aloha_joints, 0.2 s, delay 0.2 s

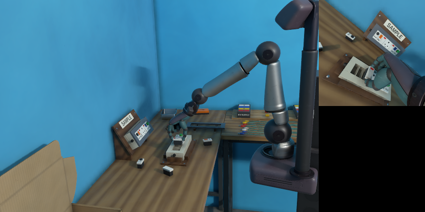R joints -14 8 -3 115 5 20 -6, 504 110 890, -1 0 -100, 97 23 -1, 26, tips 16 19 124, 15 73 125, 6 45 63, -10 42 56, -22 42 51. Torso joints 528. Base. Camera -152 1365 1465, 49 -83 -28, -87 -49 -7
[-0.246, 0.145, -0.050, 2.005, 0.085, 0.351, -0.098, 0.27, 0.016, 0.019, 0.124, 0.015, 0.073, 0.125, 0.006, 0.045, 0.063, -0.010, 0.042, 0.056, -0.022, 0.042, 0.051, 0.528, 0.000, 0.000, 0.000]

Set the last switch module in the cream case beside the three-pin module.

[-0.222, 0.165, -0.030, 2.010, 0.122, 0.329, -0.153, 0.11, 0.017, 0.031, 0.122, 0.017, 0.061, 0.123, 0.006, 0.045, 0.063, -0.011, 0.042, 0.057, -0.021, 0.042, 0.051, 0.528, 0.000, 0.000, 0.000]
